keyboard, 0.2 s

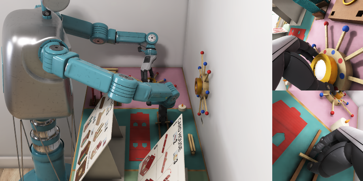R 137 1049 1434, 0 99 -13, 3 13 99, 10, tips 16 33 124, 24 56 124, 5 59 125. L 83 1028 1764, 24 97 -11, 41 0 91, 62, tips 15 -8 124, 21 -85 125, 3 -84 125. Base. Camera 1067, 1 52 85, 100 -1 0

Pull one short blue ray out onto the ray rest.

R> r3 z3 L> x15
